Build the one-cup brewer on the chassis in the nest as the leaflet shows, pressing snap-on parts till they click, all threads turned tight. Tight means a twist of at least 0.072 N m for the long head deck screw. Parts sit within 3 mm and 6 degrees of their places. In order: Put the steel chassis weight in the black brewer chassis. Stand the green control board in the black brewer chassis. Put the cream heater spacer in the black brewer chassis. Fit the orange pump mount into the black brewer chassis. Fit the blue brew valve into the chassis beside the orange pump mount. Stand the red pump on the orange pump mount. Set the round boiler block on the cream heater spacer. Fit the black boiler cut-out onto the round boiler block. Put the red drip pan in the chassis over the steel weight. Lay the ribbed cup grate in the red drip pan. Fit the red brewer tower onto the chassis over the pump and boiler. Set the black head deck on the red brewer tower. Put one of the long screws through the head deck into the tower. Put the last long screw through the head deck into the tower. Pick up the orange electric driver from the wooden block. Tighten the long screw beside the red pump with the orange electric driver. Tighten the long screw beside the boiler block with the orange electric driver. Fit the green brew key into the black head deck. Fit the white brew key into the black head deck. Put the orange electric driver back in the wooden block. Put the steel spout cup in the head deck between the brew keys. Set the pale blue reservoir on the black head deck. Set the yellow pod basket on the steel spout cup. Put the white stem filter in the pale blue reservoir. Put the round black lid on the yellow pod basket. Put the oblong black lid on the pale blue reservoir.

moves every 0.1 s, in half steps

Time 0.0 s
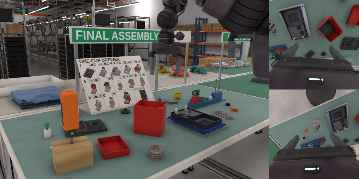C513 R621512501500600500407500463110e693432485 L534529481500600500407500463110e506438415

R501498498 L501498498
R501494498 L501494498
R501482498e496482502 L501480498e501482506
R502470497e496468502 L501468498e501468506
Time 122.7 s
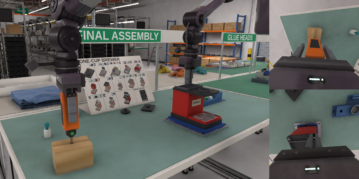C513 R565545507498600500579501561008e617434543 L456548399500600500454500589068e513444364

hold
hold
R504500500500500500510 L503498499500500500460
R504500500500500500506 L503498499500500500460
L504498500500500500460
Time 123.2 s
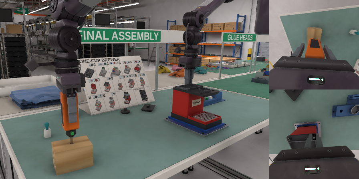C513 R565545507498600500579501561018e617434543 L456548399500600500454500589067e513444364

hold
L504496500499500502460
R502498501 L503496499499500502460
L502496501500500500490
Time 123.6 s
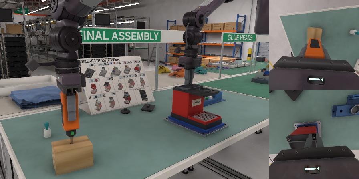C513 R565545507498600500579501561014e617434543 L456548399500600500454500589042e513444364

L502496501500500500490
R504486500 L504486500502500501490
R504464500 L504470500
R515458514500506500524 L504448500
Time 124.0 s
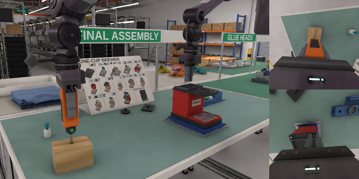C513 R565540507498600500579501561014e618432544 L456544399500600500454500589042e514443362

R533470537501518498500 L504432500
R552496563499528497500 L504422500e503472499
R565522581499536497500 L503422502e501470503
R569540590500540500500e582540528 L518438513e501478498
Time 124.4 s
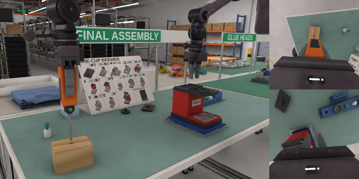C513 R576541522500600500591500541034e631431549 L456528400500600501454499589042e515437359

R569550590500540500500e587560526 L538462533e501488503
R571556587500540500500e580552515 L559476556
R571558587500540500500e573538508 L576476574
R568556587502540501500e566540501 L587474583e494480520
